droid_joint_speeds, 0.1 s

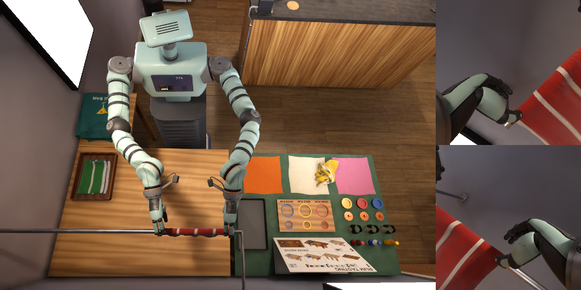R joints 89 16 -38 48 41 -66 69, 722 -2 616, 53 18 -83, 85 -5 53, 35, tips 13 16 104, 18 63 105, 3 64 105. L joints 87 42 -49 53 67 -62 45, 736 217 619, 47 -2 -88, -88 5 -47, 37, tips 13 -15 104, 18 -64 105, 3 -64 105. Torso joints 455. Base. Camera 769 144 1495, -37 6 -93, 4 100 4

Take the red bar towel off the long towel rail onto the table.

[0.02, -0.12, -0.06, -0.32, -0.11, 0.30, -0.09, 0.64, -0.009, -0.083, 0.018, 0.010, 0.039, 0.007, 0.000, 0.033, 0.008, -0.05, -0.12, -0.03, -0.18, -0.10, 0.19, -0.08, 0.62, 0.002, -0.045, 0.000, -0.002, 0.022, 0.000, 0.000, 0.015, -0.001, 0.000, 0.000, 0.000, 0.00]
